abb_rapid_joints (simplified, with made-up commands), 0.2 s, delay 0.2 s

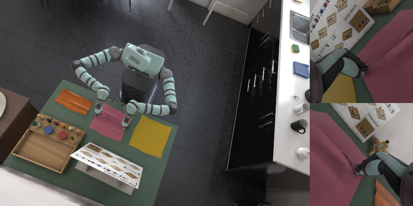R joints 107 64 -69 112 82 -95 105, 648 -124 816, 14 0 -99, 99 0 14, 0, tips 13 38 105, 20 42 106, 3 39 106. L joints 114 56 -69 102 93 -100 104, 656 86 835, 2 0 -100, -100 -1 -2, 0, tips 13 -29 104, 18 -40 105, 4 -43 103. Torso joints 49. Base. Camera 1072 216 2214, -45 1 -89, -35 92 19
T_ROB_R: MoveAbsJ [107.3,64.0,-68.6,112.4,81.5,-94.7,104.9], v10, fine, tool0;
T_ROB_R: g_MoveTo 0.0;
T_ROB_R: Set_thumb [12.7,37.6,105.2];
T_ROB_R: Set_index [20.0,42.1,105.6];
T_ROB_R: Set_middle [3.1,39.2,106.2];
T_ROB_L: MoveAbsJ [113.7,56.0,-69.4,101.8,92.9,-99.9,103.6], v10, fine, tool0;
T_ROB_L: g_MoveTo 0.0;
T_ROB_L: Set_thumb [13.0,-29.1,104.5];
T_ROB_L: Set_index [17.9,-40.2,104.9];
T_ROB_L: Set_middle [3.7,-43.0,102.7];
Set_torso [48.6];
Set_base [0.0,0.0,0.0];

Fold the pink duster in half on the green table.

T_ROB_R: MoveAbsJ [108.8,63.8,-68.3,110.5,85.9,-95.5,103.0], v40, fine, tool0;
T_ROB_R: Set_thumb [16.7,67.6,90.2];
T_ROB_R: Set_index [15.8,23.9,96.5];
T_ROB_R: Set_middle [4.1,28.9,99.5];
T_ROB_L: Set_thumb [16.1,-56.4,92.2];
T_ROB_L: Set_index [15.1,-21.4,94.6];
T_ROB_L: Set_middle [3.8,-40.3,101.4];
Set_base [0.0,0.1,0.0];
